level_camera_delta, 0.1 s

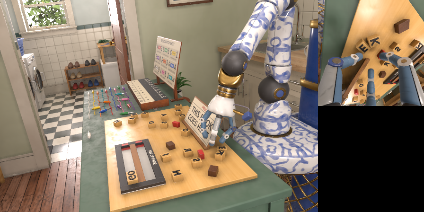R 135 415 757, -29 95 -5, -94 -30 -18, 46, tips 0 -31 146, 27 16 146, -27 15 146. Base. Camera 480, -4 35 94, 99 11 0

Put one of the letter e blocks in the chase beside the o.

R502488488500525495498t500500501i500500501m500500501 B500500500
